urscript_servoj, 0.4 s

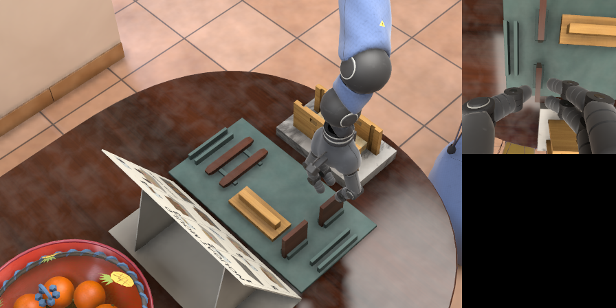R joints 111 -5 -127 80 -54 26 -112, 808 179 123, 0 -1 -100, 33 -95 1, 21, tips 0 -22 177, 15 21 178, -15 21 178. Torso joints 662. Camera 1317 983 1469, -21 -58 -79, -92 39 -5
servoj([1.9304, -0.0937, -2.2242, 1.3992, -0.9496, 0.4599, -1.9538])
rq_move(221)
set_thumb([0.000, -0.022, 0.177])
set_index([0.015, 0.021, 0.178])
set_middle([-0.015, 0.021, 0.178])
set_torso([0.662])

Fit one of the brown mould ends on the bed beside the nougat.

servoj([1.8996, -0.0915, -2.2308, 1.3982, -0.9286, 0.4275, -1.9493])
set_middle([-0.015, 0.021, 0.179])
